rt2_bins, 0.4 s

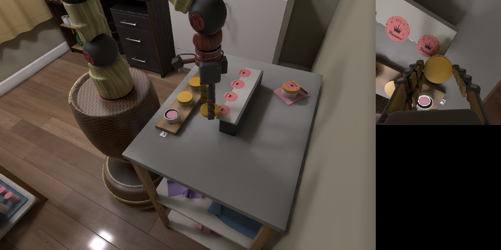R 455 -237 109, 2 -1 -100, 16 -99 1, 57. Base. Camera 476 -729 601, -12 64 -76, 99 10 -7

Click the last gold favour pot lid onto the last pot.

0 74 156 117 127 128 165 162 128 128 128
